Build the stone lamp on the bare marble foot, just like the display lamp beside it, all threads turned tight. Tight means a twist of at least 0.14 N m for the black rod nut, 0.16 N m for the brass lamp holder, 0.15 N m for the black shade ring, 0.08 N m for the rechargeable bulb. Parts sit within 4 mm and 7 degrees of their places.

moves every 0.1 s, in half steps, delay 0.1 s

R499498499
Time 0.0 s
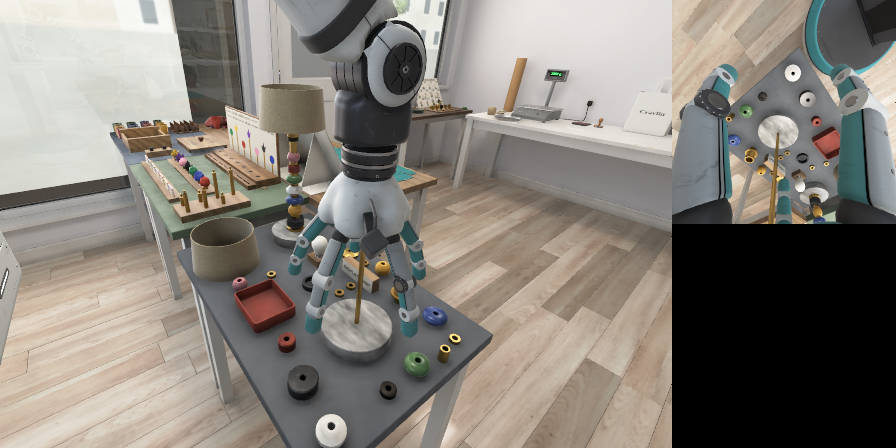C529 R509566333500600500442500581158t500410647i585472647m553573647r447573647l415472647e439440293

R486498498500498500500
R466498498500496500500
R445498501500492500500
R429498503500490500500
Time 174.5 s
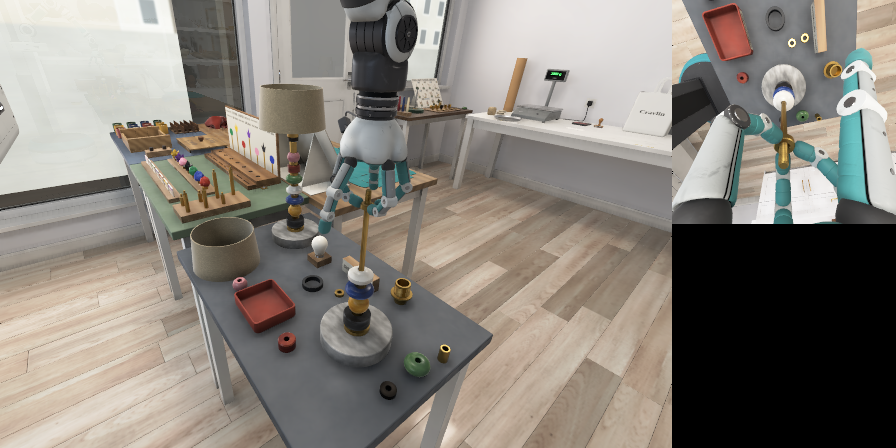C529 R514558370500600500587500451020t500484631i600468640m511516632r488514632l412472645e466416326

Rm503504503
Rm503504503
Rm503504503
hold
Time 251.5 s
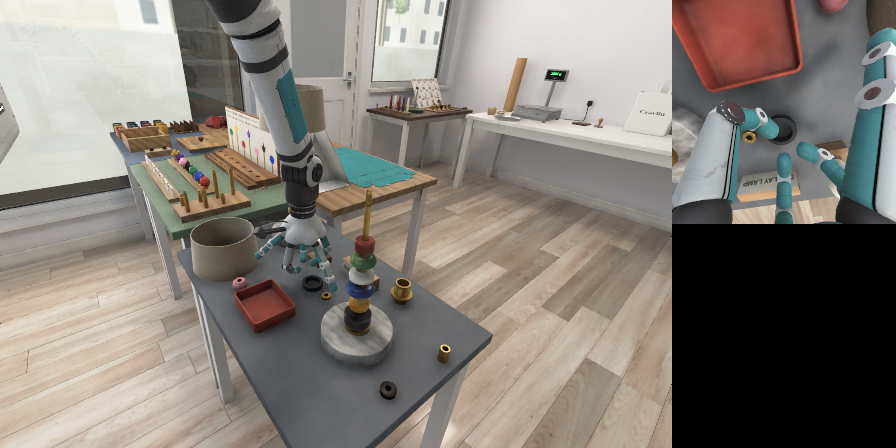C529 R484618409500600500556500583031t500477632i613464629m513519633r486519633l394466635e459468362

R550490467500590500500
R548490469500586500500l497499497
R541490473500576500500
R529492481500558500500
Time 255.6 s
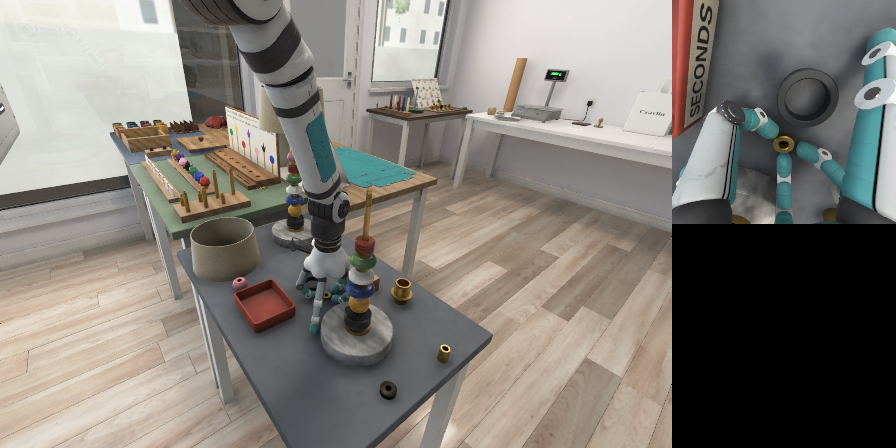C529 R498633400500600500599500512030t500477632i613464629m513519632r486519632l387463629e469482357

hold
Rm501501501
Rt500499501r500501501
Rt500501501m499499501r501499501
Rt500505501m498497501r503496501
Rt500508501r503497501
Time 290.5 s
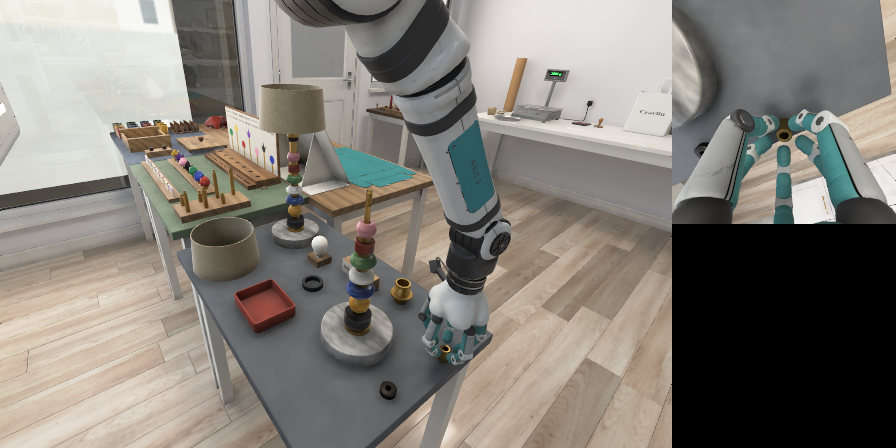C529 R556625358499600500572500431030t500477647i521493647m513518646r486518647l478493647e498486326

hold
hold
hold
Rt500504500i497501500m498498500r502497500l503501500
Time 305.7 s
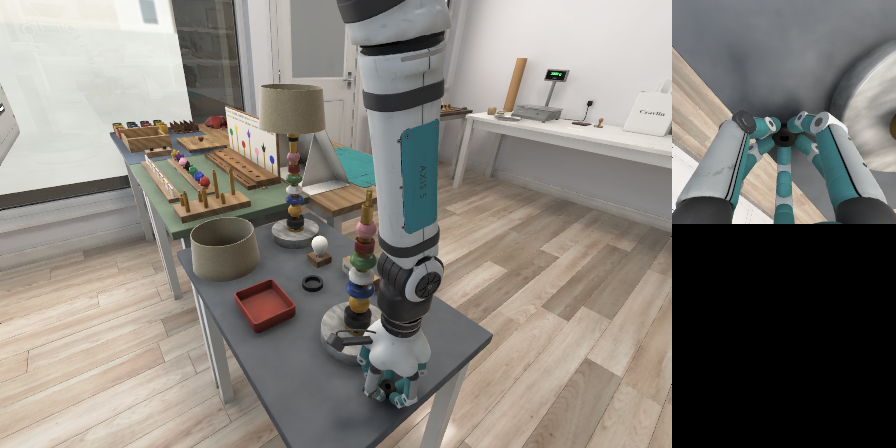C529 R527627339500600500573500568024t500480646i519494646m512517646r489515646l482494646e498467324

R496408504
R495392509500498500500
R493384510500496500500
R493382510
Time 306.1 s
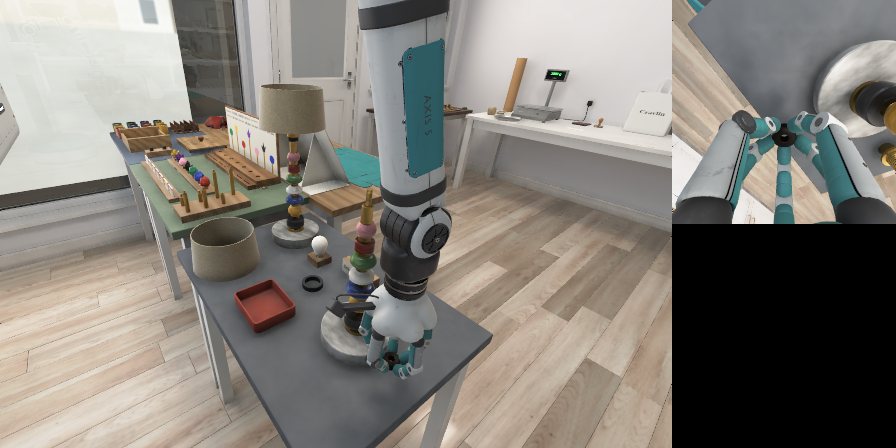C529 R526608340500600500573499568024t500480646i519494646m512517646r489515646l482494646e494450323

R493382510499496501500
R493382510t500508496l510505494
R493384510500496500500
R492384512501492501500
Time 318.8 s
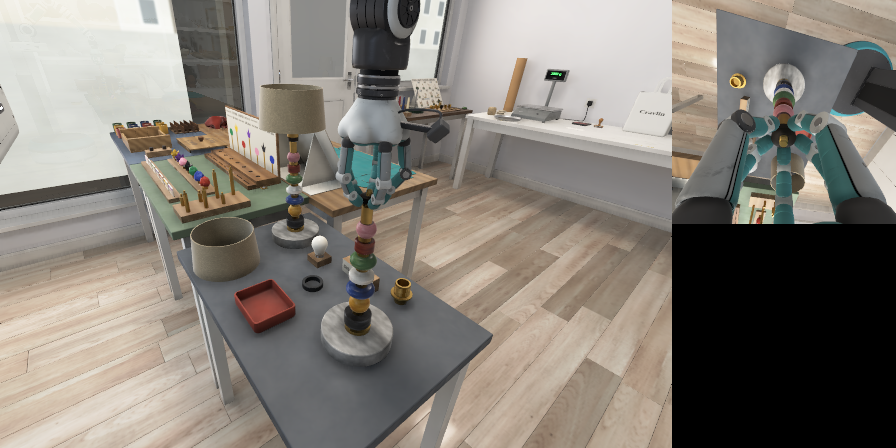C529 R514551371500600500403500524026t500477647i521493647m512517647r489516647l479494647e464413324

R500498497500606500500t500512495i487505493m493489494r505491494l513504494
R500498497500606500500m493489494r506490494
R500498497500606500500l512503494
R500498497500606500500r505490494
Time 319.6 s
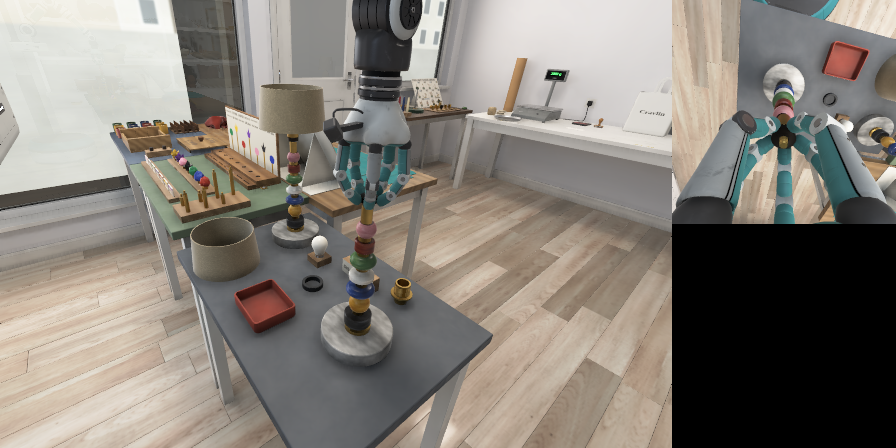C529 R514551370500600500527500596023t500479647i519494646m511516646r490516646l481494646e464413324

R498498496500606500500
R498498496500606500500
R498498496500606500500
R498498496500606500500m495489494r504489494
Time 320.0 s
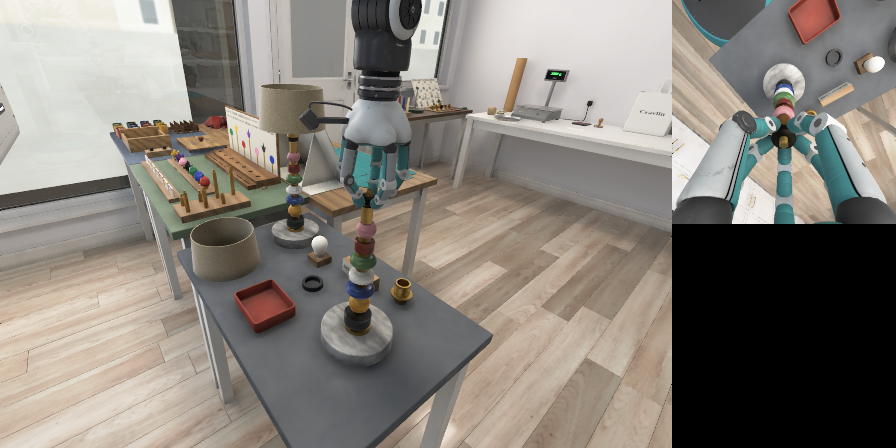C529 R514552370500600500582500557023t500479647i519494646m511516646r490516646l481494646e464413324

R497498497500606500500
R497498497500606500500
R498498496501606499500
R498498496501606499500
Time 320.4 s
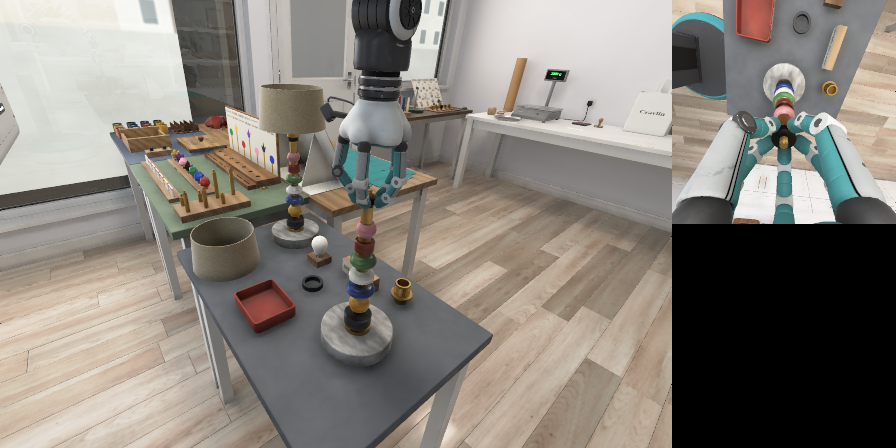C529 R514552370500600499596500471023t500479647i519494646m511516646r489516646l481495646e464413324

R497498497501606501500i488503494m496488493r504488493
R497498497501606501500
R497498497500606500500
R499498499500606500500
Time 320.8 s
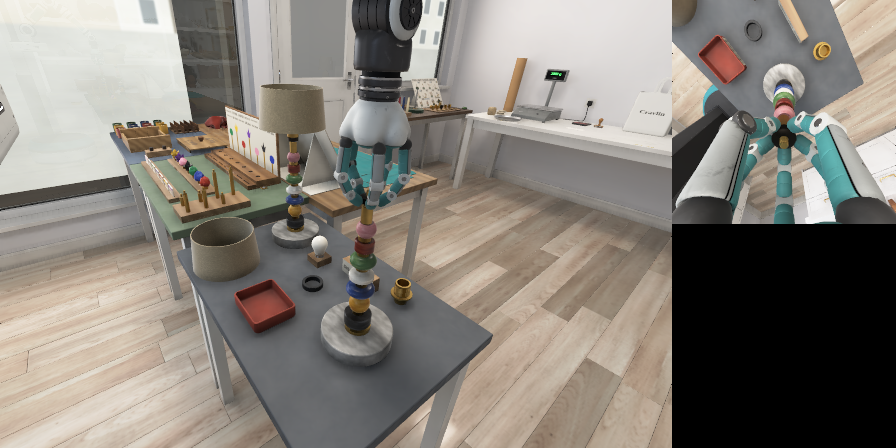C529 R514552370500600500554500416023t500479647i519494646m511516646r490515646l481495646e464413324

R499498499500606500500
R499498499500606500500
R499498499500606500500
R499498499500586500500
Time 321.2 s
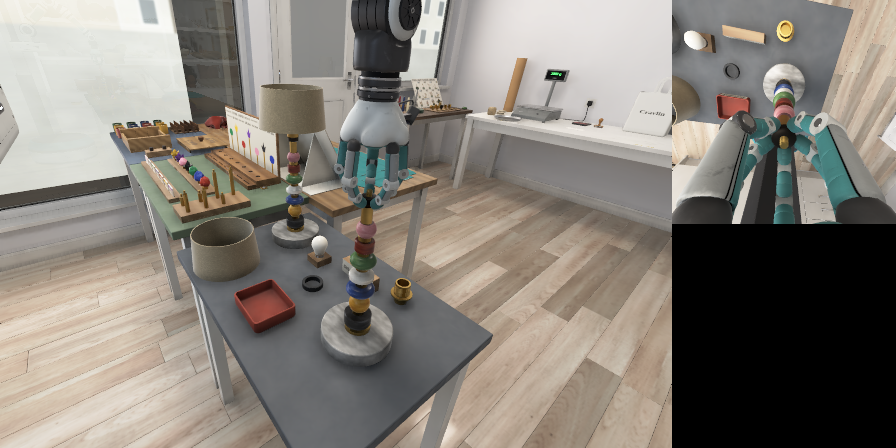C529 R514552370500600500478500403023t500479647i519494647m512516646r490515646l481495646e464413324

R499496499500544500500
hold
Ri488504494m496488495r503488494l510504495
hold
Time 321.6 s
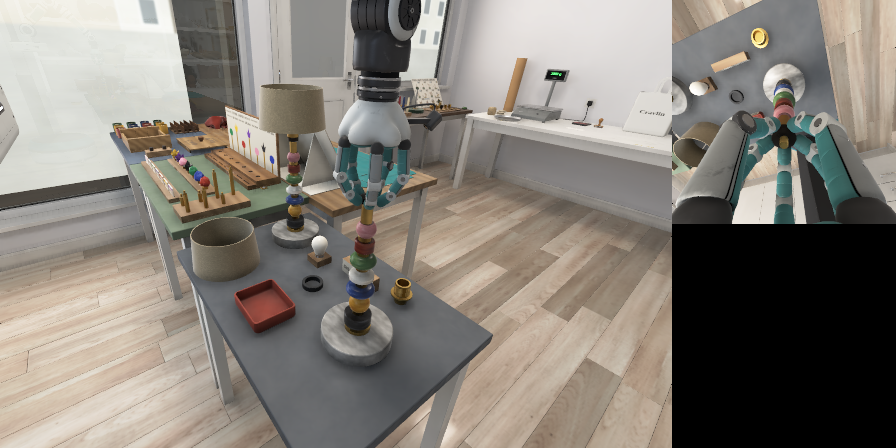C529 R514552370500600500442500419023t500479647i519494647m512516646r490515646l481495646e464413324

R500498497500498500500t500506497i493502497m498493497r502493497l506502497
R500498497500496500500t500501500i499500500m500499500r500499500l501500500
R500498497500496500500t500499500i501500500m500500499r500501500l499500500
R500498497500496500500m501500500
R500498497500490500500t500499499i501499499m501500499r499500499l499500499
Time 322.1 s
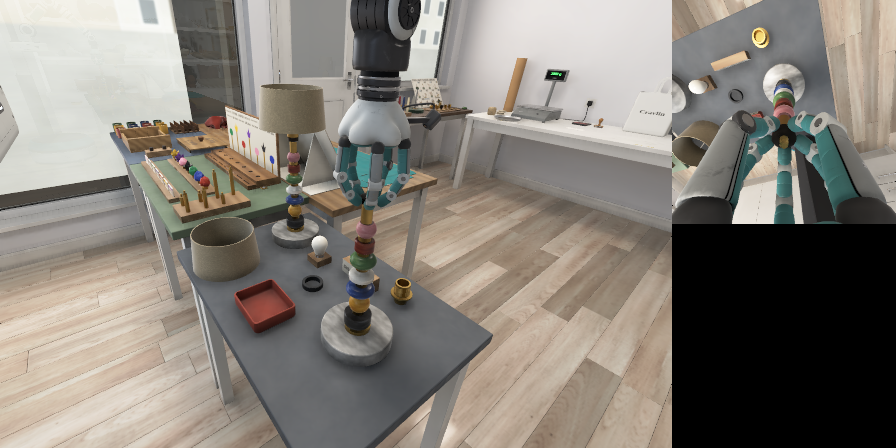C529 R514552370500600500444500417026t500478647i521494647m512517647r489517647l480494647e464413324

R498498496500478500500m501500499r499500499
R498498496500456500500t500496500i504498500m503503500r497503500l496499500
R500498497500426500500i503499500m503503499r498503500
R500498497500404500500t500498500m502502500r498503500l497499500
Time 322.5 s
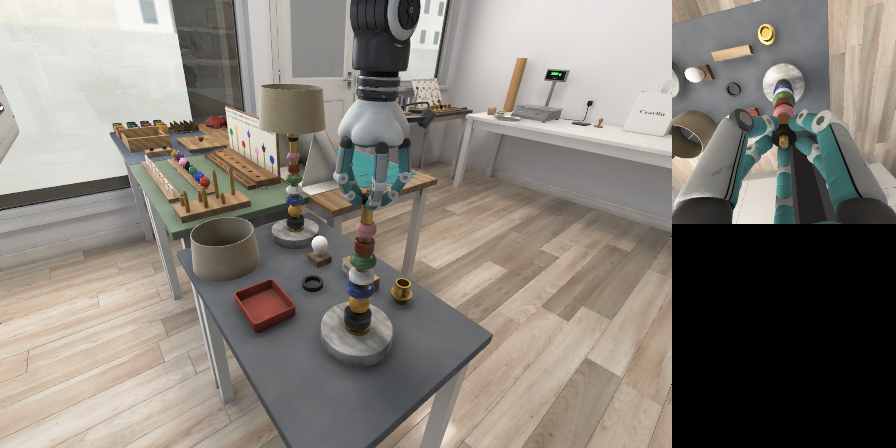C529 R514552370500600500467500406031t500475647i523492647m514519646r487518646l478493646e464413324

R500498497500396500500
R500498497501394501500r499501501l499499500
R501498496501394501500m500501501r499501501
R501498496500394500500
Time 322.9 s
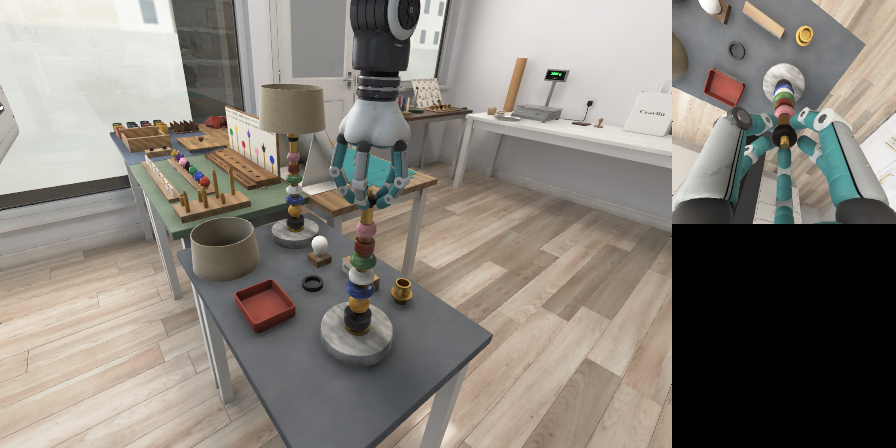C529 R514552370500600500534500406035t500474647i524492647m515520646r486520646l476493646e464413324

R500498497500394500500
R499498499500394500500
R500498497500394500500
R500498497500394500500
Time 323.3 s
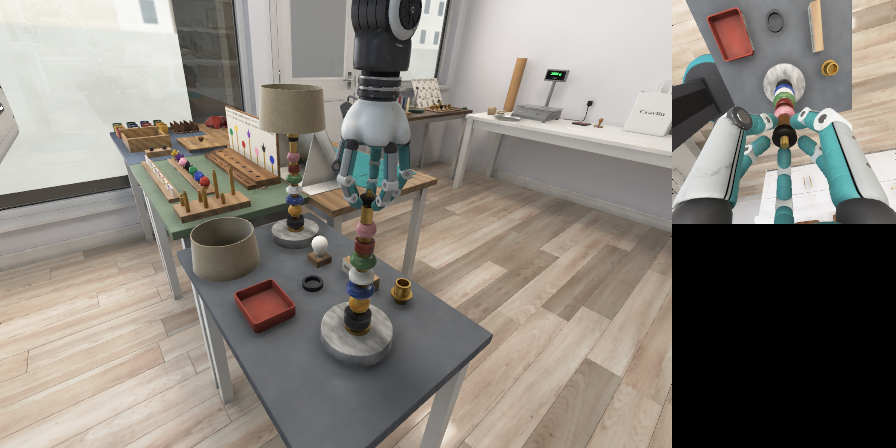C529 R514552370500600500591500459036t500474647i524492647m515521647r485521647l475492646e464413324

R501498499500394500500
R501498499500396500500
R500498497500396500500
R498498496500394500500
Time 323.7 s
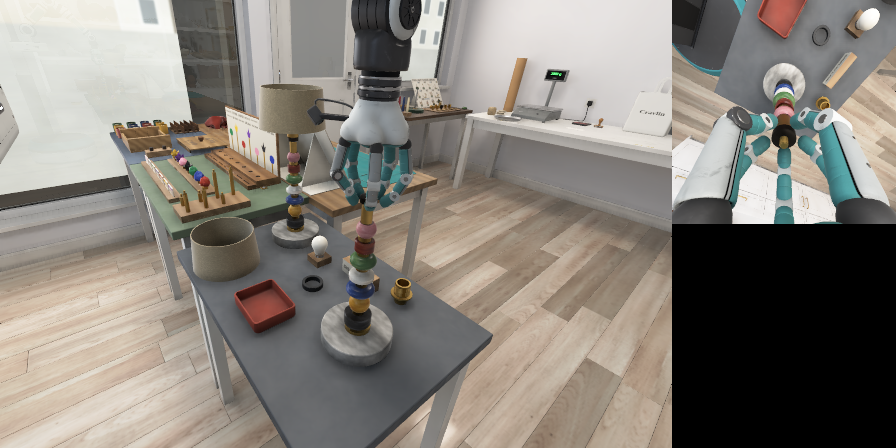C529 R514552370500600500593500536036t500474647i524492647m515521647r485521647l475492646e464413324

R500498497500394500500
R499498499500394500500
R499498499500394500500
R500498497500394500500
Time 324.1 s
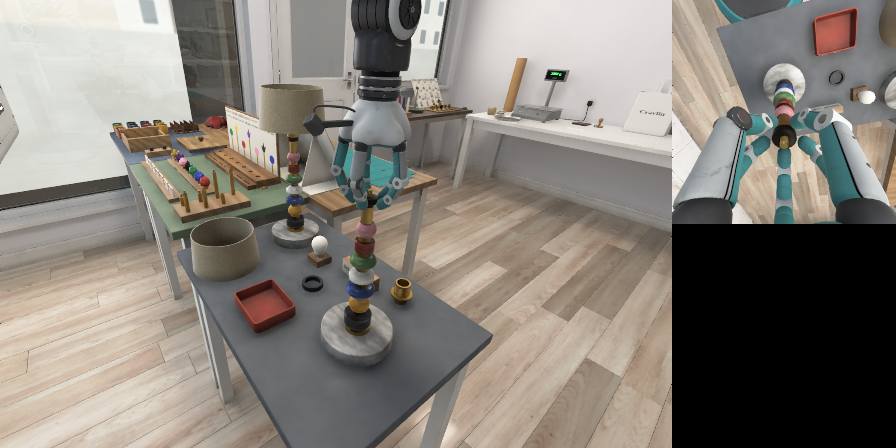C529 R514552370500600500539500592036t500474647i524492647m515521647r485521647l475492646e464413324

R500498497500394500500
R498498496500394500500
R498498496500396500500
R500498497500396500500
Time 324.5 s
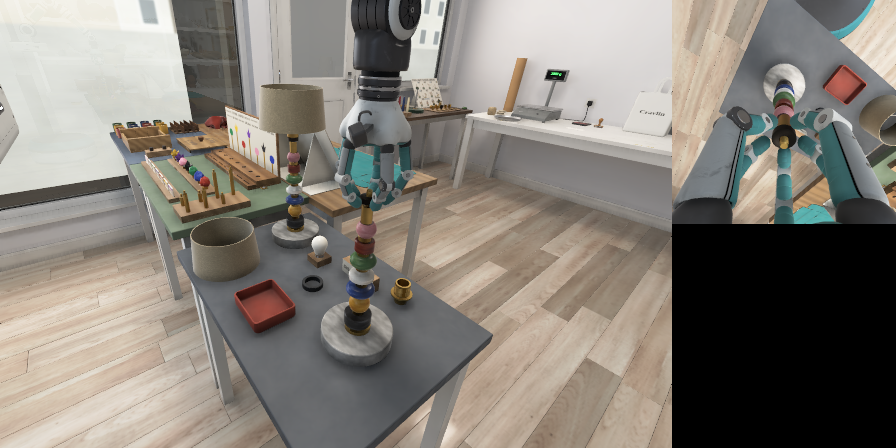C529 R514552370500600500461500592036t500474647i524492647m515521647r485521647l475492646e464413324

R500498497500394500500
R500498497500394500500
R498498496500394500500
R498498496500394500500
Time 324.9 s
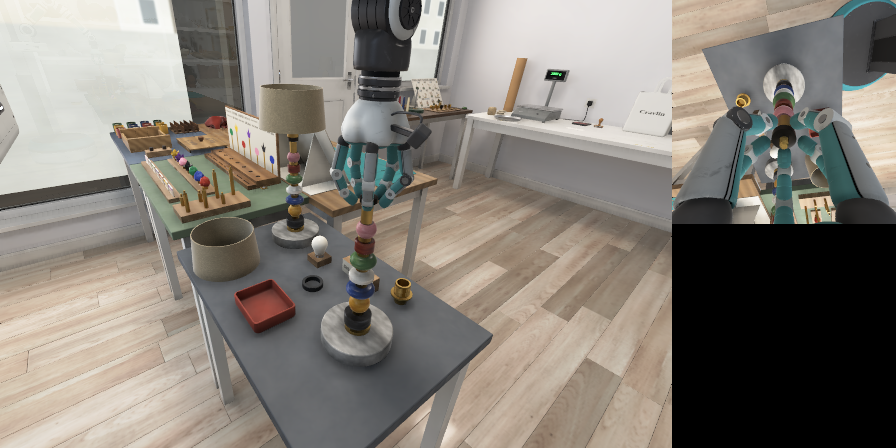C529 R514552370500600500407500537036t500474647i524492647m515521647r485521647l475492646e464413324

R500498497500394500500
R499498499500398500500
R499498499500430500500
R500498497
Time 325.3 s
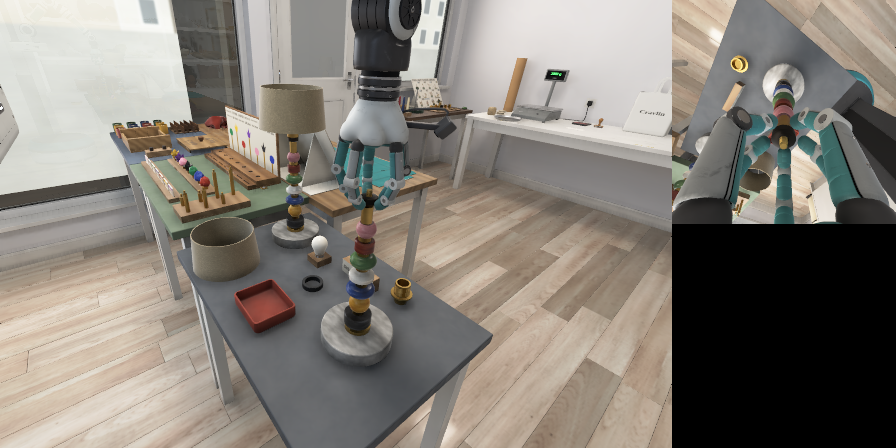C529 R514552370500600500408500460036t500474647i524492647m515521647r485521647l475492646e464413324

hold
hold
Rt500501500i499500500m499499500r500499500
R500498497500506500500t500504500i496501500m497496500r502496500l504501500
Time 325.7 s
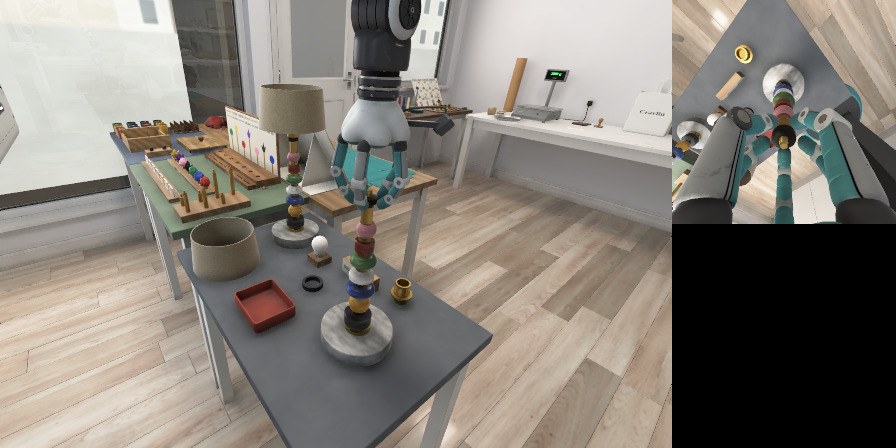C529 R514552370500600500414500449036t500474647i524492647m515521647r485521647l475492646e464413324

R500498497500518500500t500505500i495502500m497495500r503496500
R500498497500534500500t500505500i495502500m497495500r503496500l504501500
R500498497501564499500t500505500i495502500m497495500r503496500l504501500
R500500497501590499500t500501500i497501500m499499500r503495500l505501500
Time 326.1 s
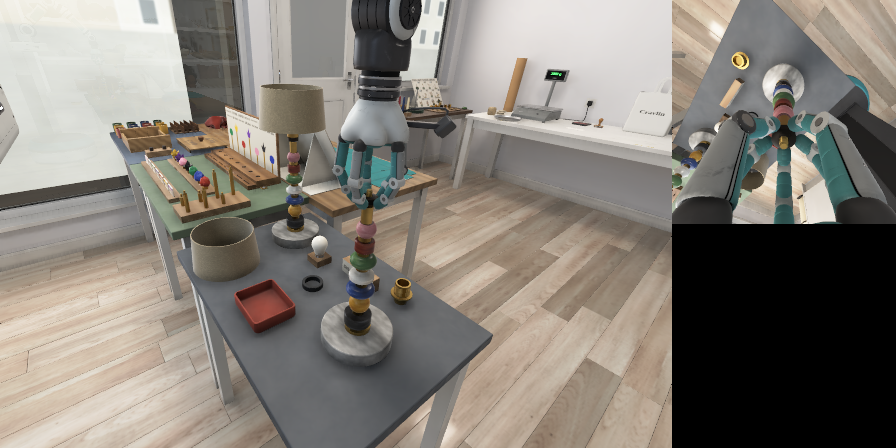C529 R514552370500600500403500476026t500479647i520494647m513517648r488517647l479493647e464413324

R498500496501602501500t500501499i498501499m497498498r501498499l501500499
R498500496501606501500t500505497i493502496m494494496r504494496l505502497
R500500497500606500500t500509496i489504494m492490494r506491494l509504495
R500500497500606500500t500510496i488504494m491489493r508489493l512504494
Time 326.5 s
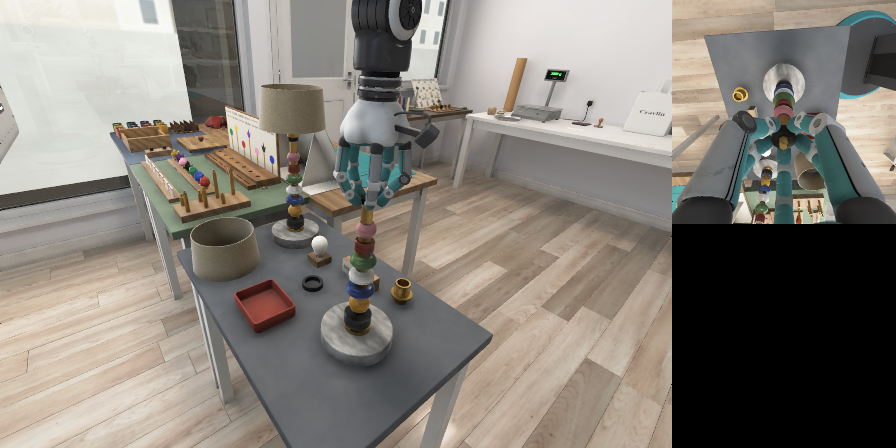C529 R514552370500600500409500542024t500480647i519494647m513516647r488516647l480493646e464413324

R500498497500606500500t500509496i488504494
R500498497500606500500r508489493
R500498497500606500500
R500498497500606500500
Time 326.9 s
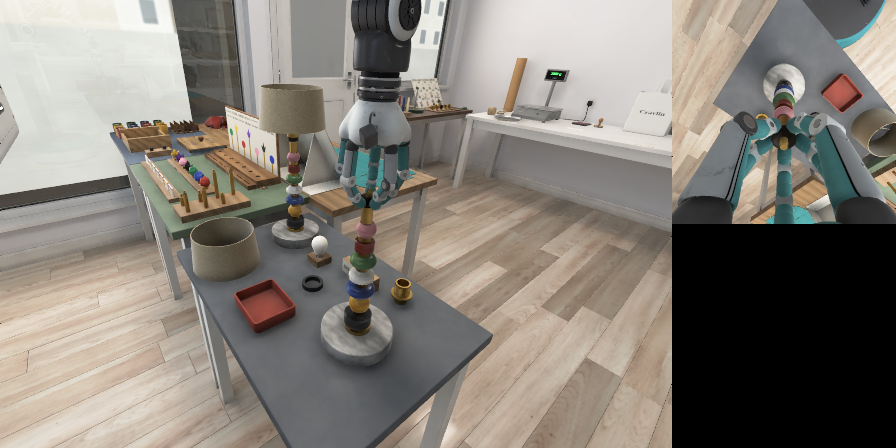C529 R514552370500600500467500594023t500481647i518494647m513516647r489516647l481493646e464413324

R500498497500606500500
R498498496500606500500
R498500496500606500500
R498500496500606500500
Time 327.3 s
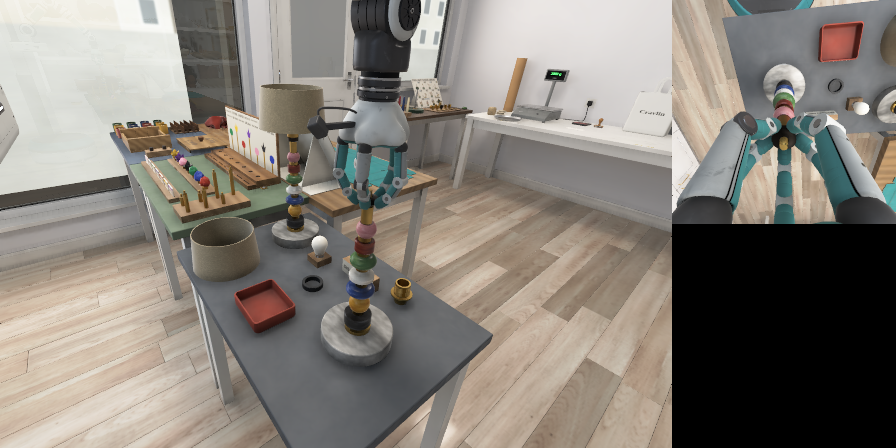C529 R514552370500600500545500589023t500481647i518494647m513516647r489516647l481494646e464413324

R498498496500606500500
R498500496500604500500
R498500496500604500500
R498500496500606500500
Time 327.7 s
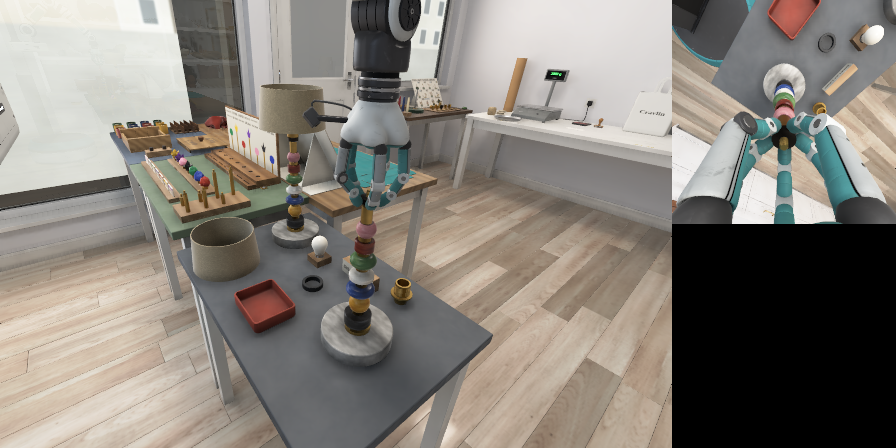C529 R514552370500600500595500531023t500481647i518494647m513515647r489516647l481494646e464413324

R498500496500606500500
R498500496500606500500
R498500496500606500500
R498500496500606500500
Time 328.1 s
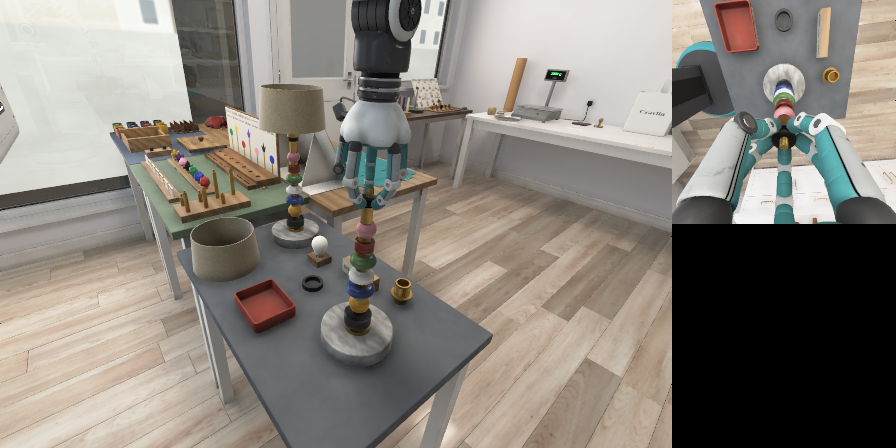C529 R514552370500600500589500454023t500481647i518494647m513515647r489516647l481494646e464413324

R498500496500606500500
R498500496500606500500m490490493r507488493l510504495
R498500496500606500500
R498500496500606500500
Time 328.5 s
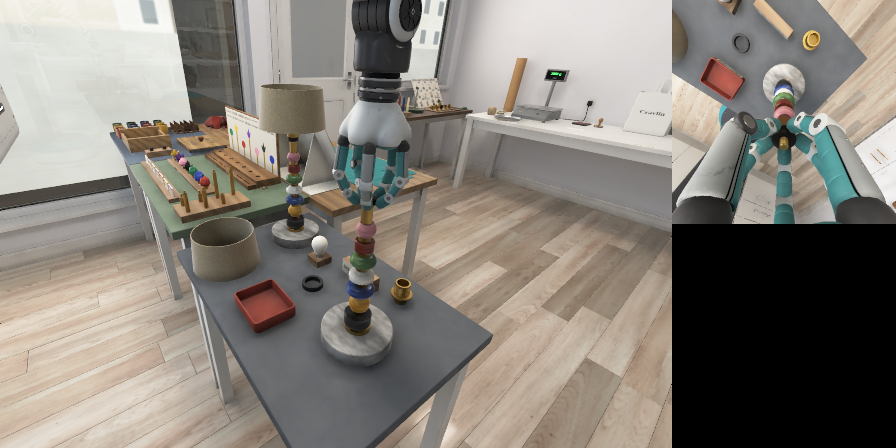C529 R514552370500600500528500404023t500481647i518494647m513515647r489516647l481493646e464413324

R498500496500606500500
R498500496500606500500
R497500497500586500500
R497500497500544500500
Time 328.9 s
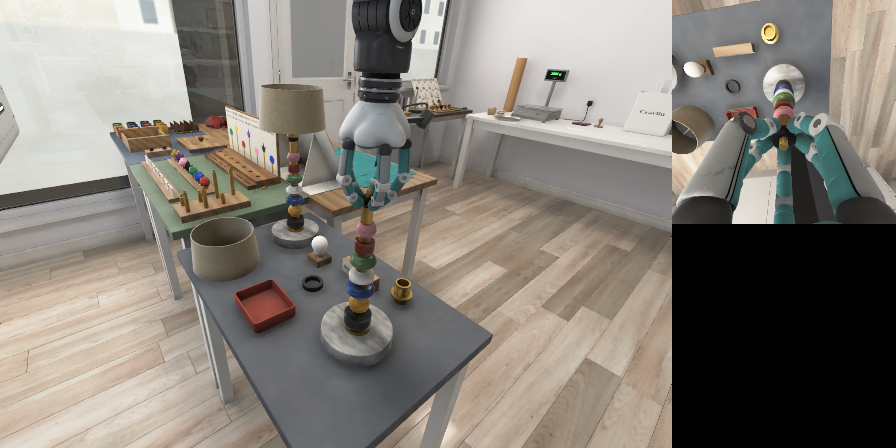C529 R514552370500600500448500415023t500480647i518494647m513515647r489516647l481493646e464413324

R497500497500512500500
hold
hold
R500498497500500500500
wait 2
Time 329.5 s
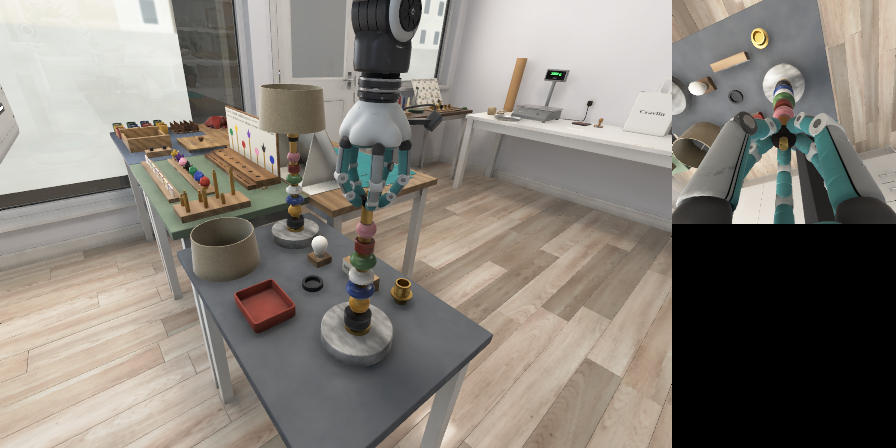C529 R514552370500600500442500418023t500480647i518494647m512515647r489516647l481493646e464413324

hold
R499500499500496500500t500506497i492502496m493494496r505493496l507503497
R497500497500494500500t500501499i498501499m498498499r501498499l502501499
R497500497500494500500t500499500i501500500m501500500r500501500l499500500
R497500497500492500500m501500500r500501500
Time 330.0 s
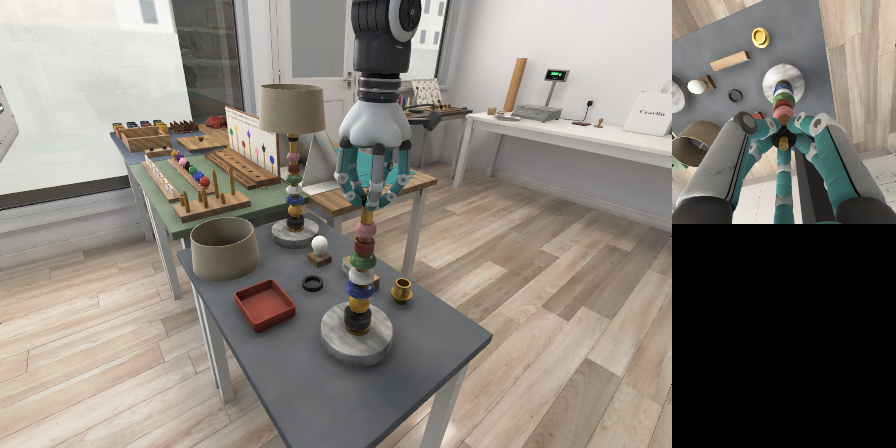C529 R514552370500600500444500417024t500480647i519494647m513516647r488516647l480493646e464413324

R499500499500484500500t500499500m500501500r500501500l499500500
R500500497500468500500i500499500m500501500r499501500l499500500
R500498497501438501500t500496500i503498500m502503500r498503500l496499500
R499498499501410501500t500496500i505497499m503504499r497504500l495499500
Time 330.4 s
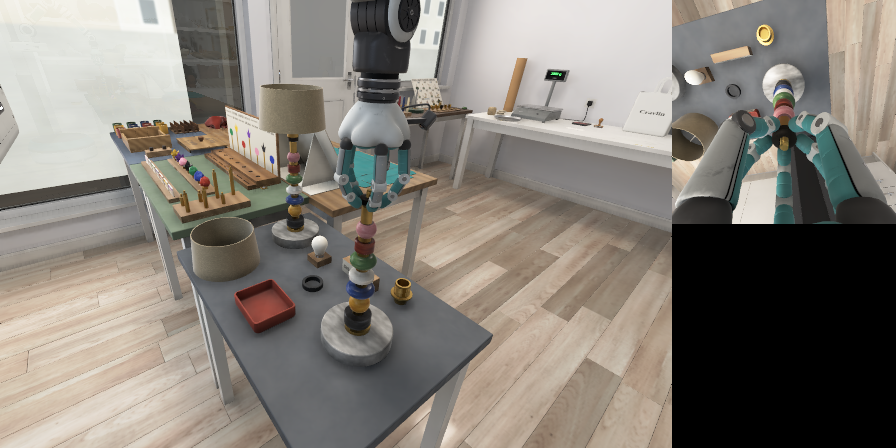C529 R514552370500600499456500410027t500478647i521494647m514517647r488518647l479492647e464413324

R499498499500398500500m502503500l497499500
R500498497501394499500i502499500m501502500l499500500
R500498497500394500500m500501500
R498498496500394500500
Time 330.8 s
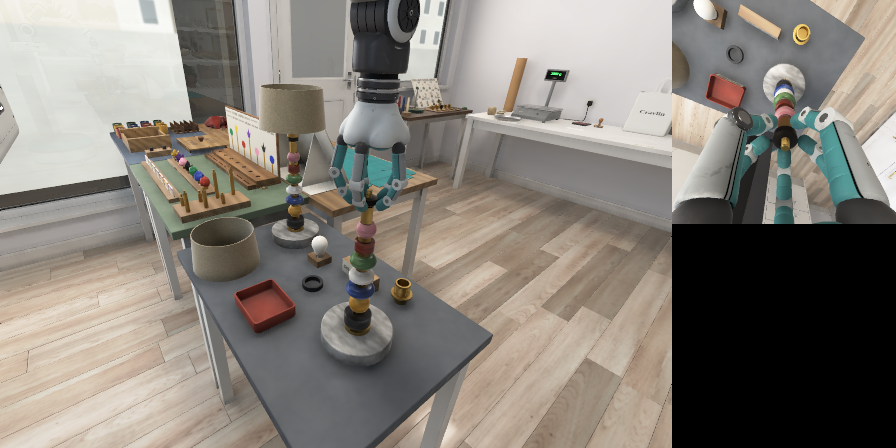C529 R514552371500600500527500404035t500474647i525492646m516520647r485521647l475492646e464413324

R500498497500394500500
R500498497500396500500
R500498497500396500500
R498498496501394501500
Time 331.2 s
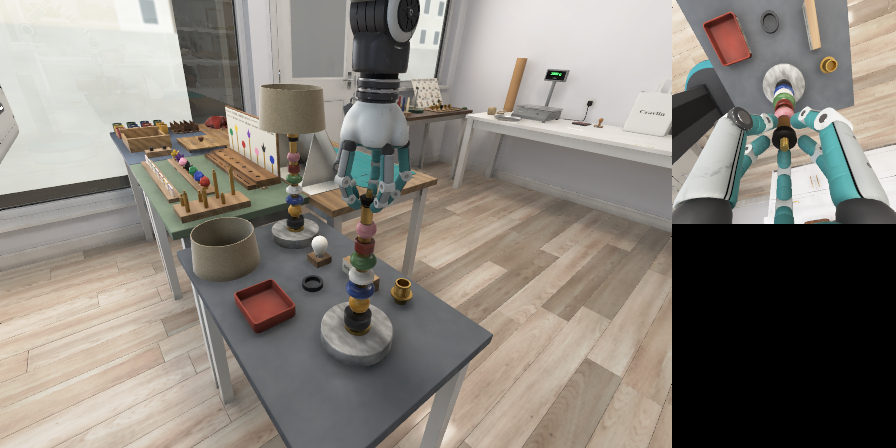C529 R514552370500600500588500452036t500474647i525492647m516521647r485521647l475492646e464413324

R498496496500394500500
R500498497500394500500
R500498497500394500500
R500498497500396500500
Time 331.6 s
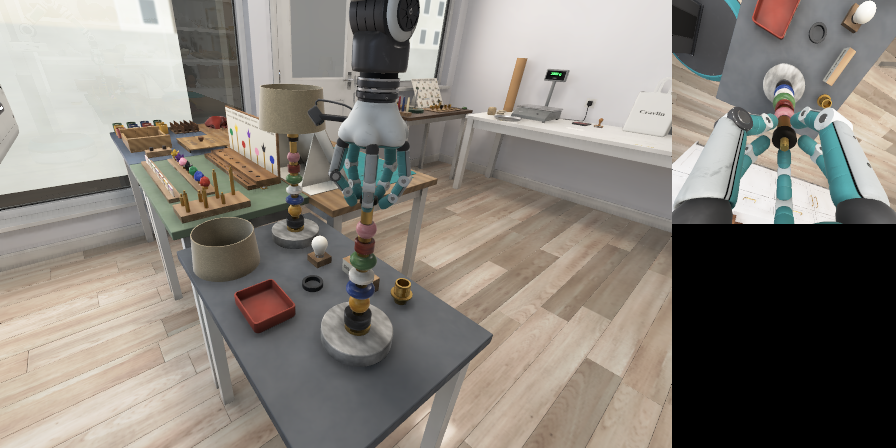C529 R514552370500600500596500530036t500474647i525492647m516521647r485521647l475492646e464413324

R500498497500396500500
R500498497500394500500
R500498497500394500500
R500498497500394500500
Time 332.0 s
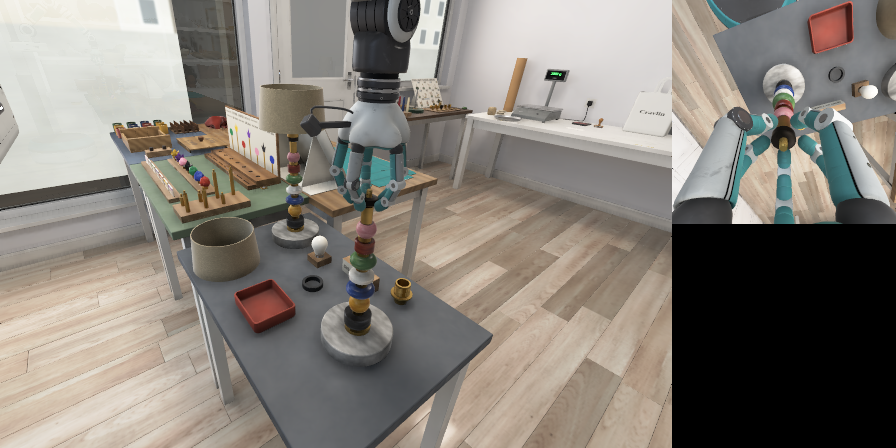C529 R514552370500600500537500593036t500474647i525492647m516521647r485521647l475492646e464413324

R498498496500394500500
R500498497500396500500
R500498497500396500500
R500498497500394500500
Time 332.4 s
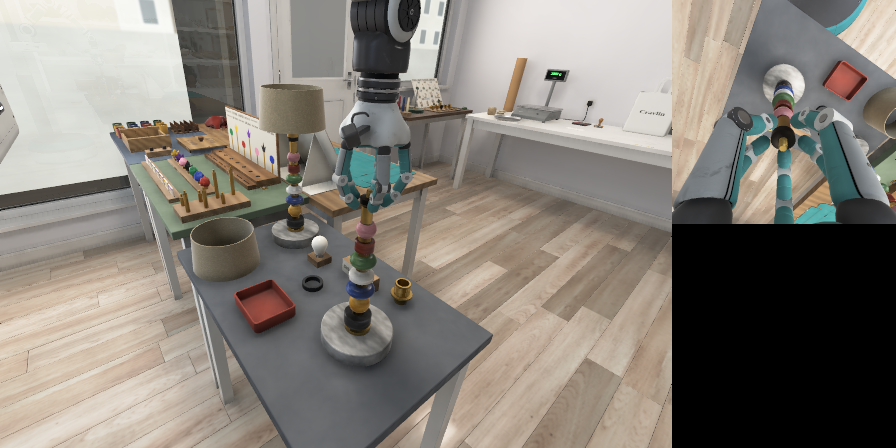C529 R514552370500600500469500595036t500474647i525492647m516521647r485521647l475492646e464413324

R500498497500394500500
R500498497500394500500
R500498497500394500500
R500498497500394500500
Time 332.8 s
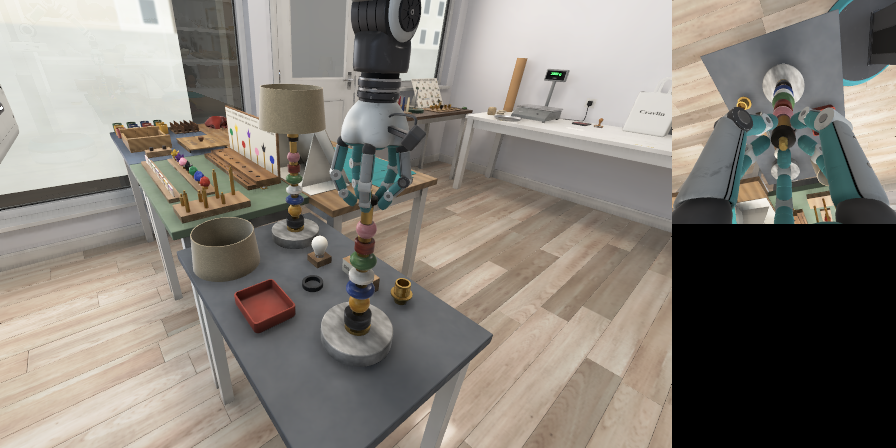C529 R514552370500600500410500544036t500474647i525492647m516521647r485521647l475492646e464413324

R499498499501396499500
R499498499503396500500
R498496496500414500500
R500498494500456500500
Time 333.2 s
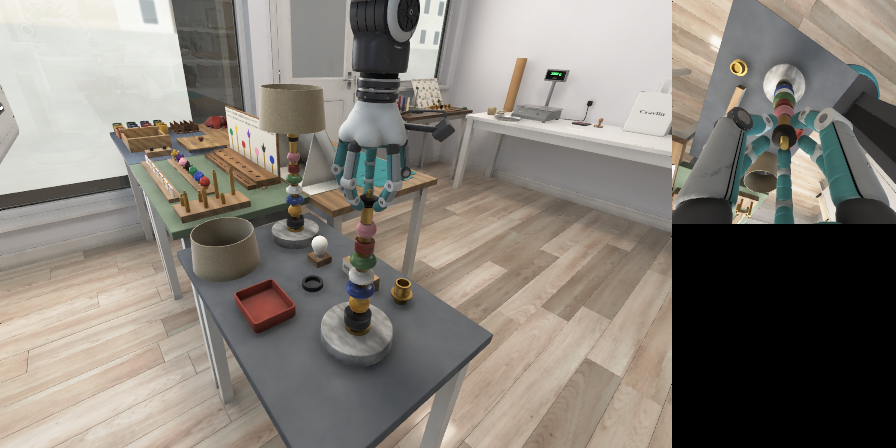C529 R514552371500600500406500467036t500474647i525492647m516521647r485521647l475492646e464413324

R500498497500488500500
hold
hold
R500498497500504500500t500504500i497501500m498497500r502496500l503501500
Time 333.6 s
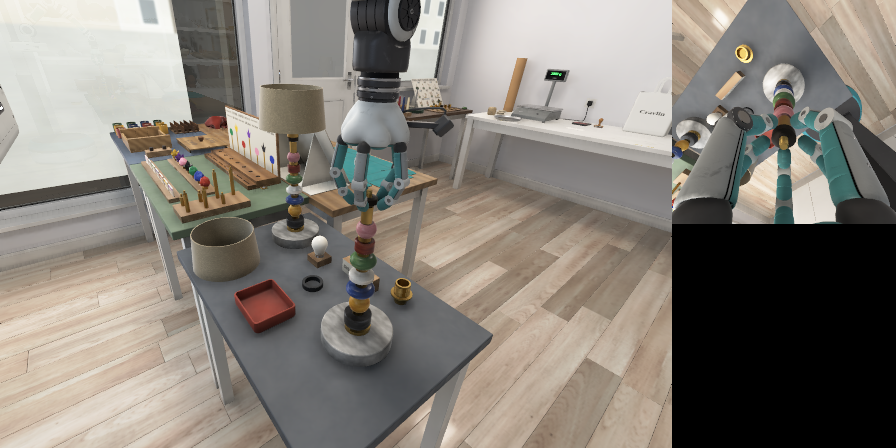C529 R514552370500600500414500449036t500474647i525492647m516521647r485521647l475492646e464413324

R500498497500508500500t500506500i495502500m496496500r503495500l504502500
R500498497500518500500i495502500m496496500r504495499l504502500
R500498497500532500500t500506500i495502500m496495500r504495499l505502500
R497498497500562500500t500500499i494502500m497495500r502497500l505501500
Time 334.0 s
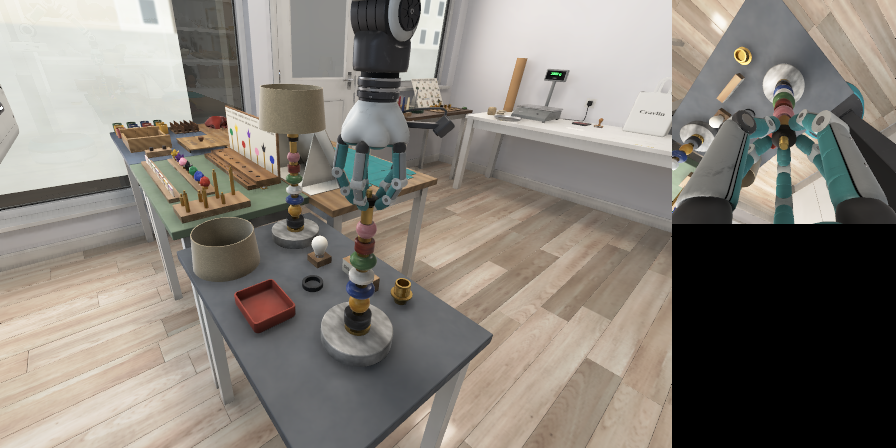C529 R514552370500600500411500455027t500479647i522493647m513518647r487518647l478493647e464413324

R497498497500592500500i499500499m499499499r500499499l503500500
R500500497500604500500t500506497i494502496m496496496r503495497l504501497
R500500497501606499500t500510496i490505494m493493495r506492495l509503495
R500498497501606499500t500512496i487506493m491490494r508489494l513504493
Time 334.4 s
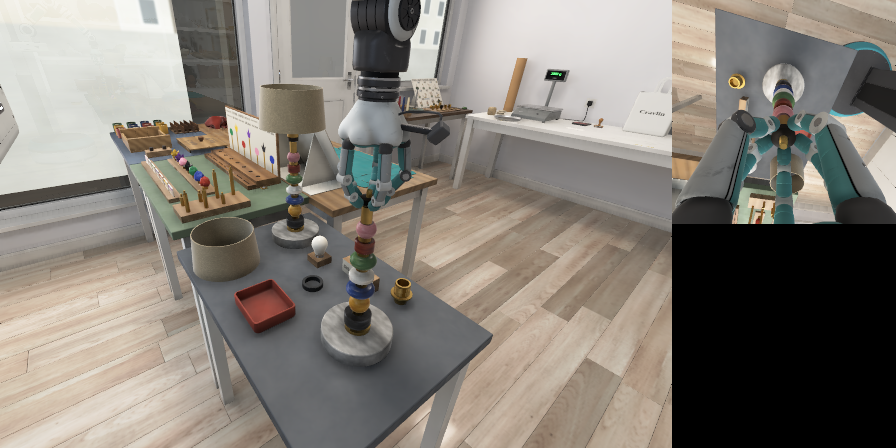C529 R514552370500600499401500514025t500479647i520492647m512516647r488517647l480494647e464413324

R500498497500606500500m491490494l512502494
R500498497501606501500i487504494l512502494
R500498497500606500500r507489493
R500498497500606500500
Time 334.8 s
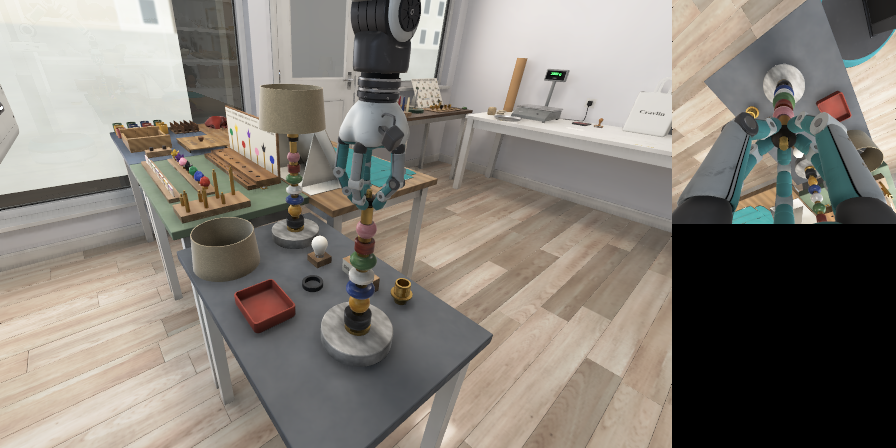C529 R514552370500600500441500581023t500481647i519494647m512516647r489516647l480495646e464413324

R500498497500606500500
R500498497500606500500
R500498497500606500500
R500498497501606499500
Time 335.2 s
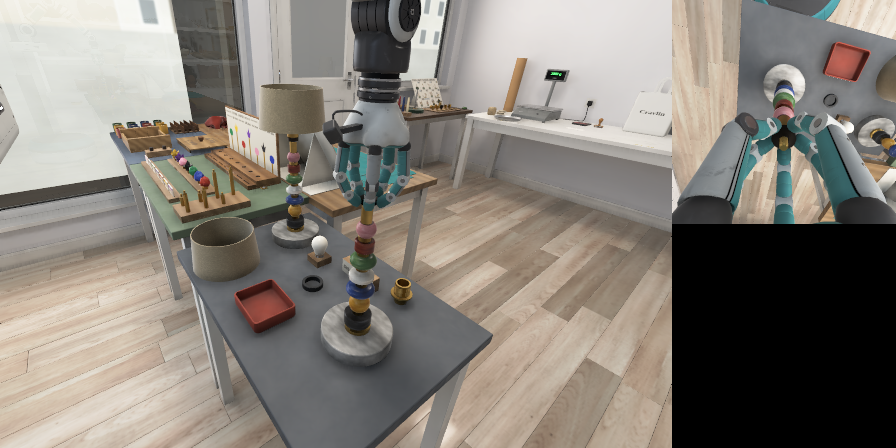C529 R514552370500600499516501599023t500481647i519494647m511516647r488516647l480495646e464413324

R500498497501606499500t500510495l513501494
R500498497500606500500
R500498497501606501500
R501498496501606499500
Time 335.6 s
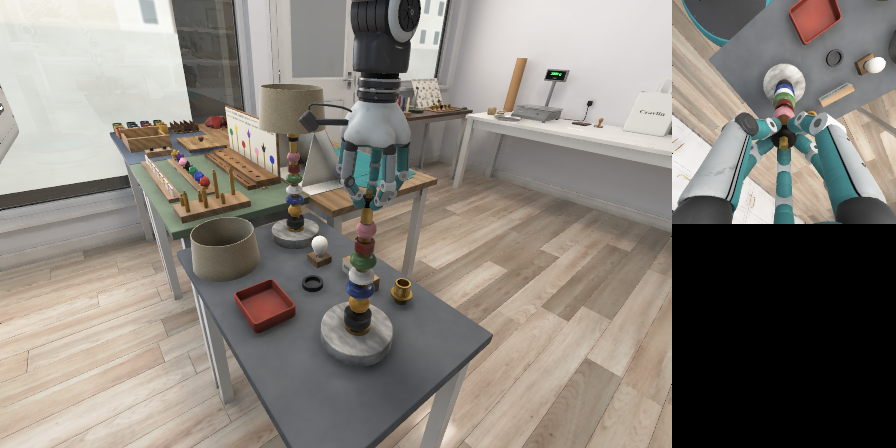C529 R514552370500600499587500548023t500481647i519494647m511516647r488516647l480495646e464413324

R500498494501606499500
R498498496500606500500
R498498496500606500500
R498498496500606500500
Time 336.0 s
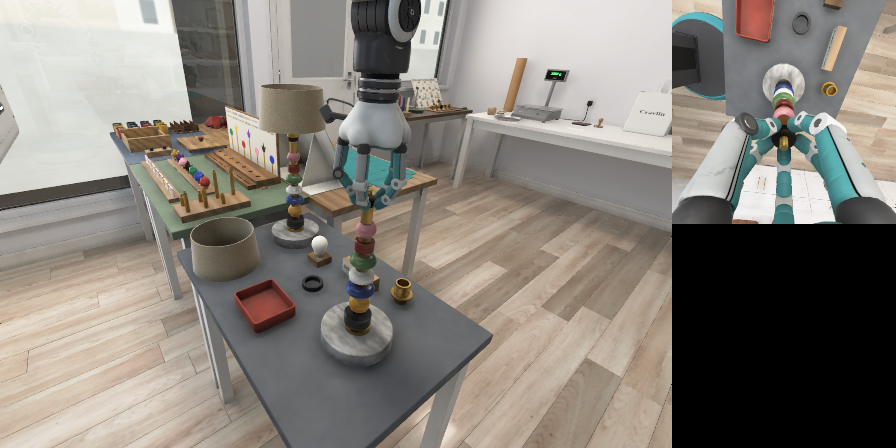C529 R514552370500600500598500481023t500481647i519494647m512516647r489516647l481494646e464413324

R498498496500606500500
R498498496500606500500
R498498496500606500500
R498498496500606500500
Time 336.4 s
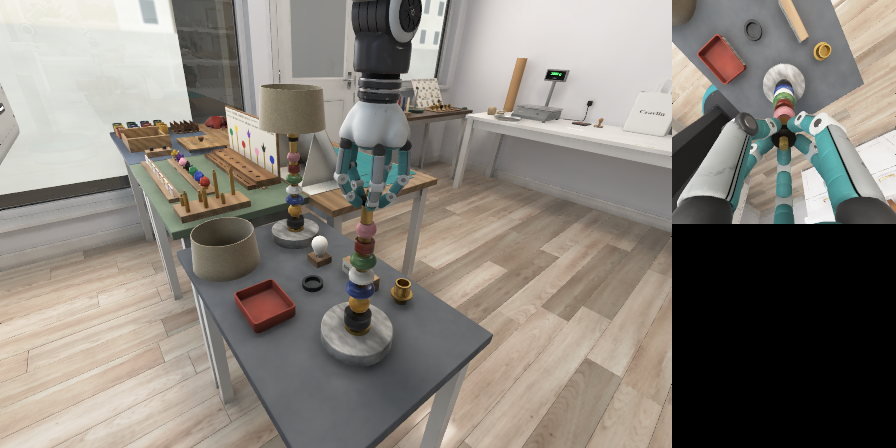C529 R514552370500600500555500416023t500481647i519494647m512516647r489516647l481494646e464413324

R498498496500606500500r508490494l513501494
R497498497500606500500
R497498497500606500500
R497498497500586500500i487503493m490491493
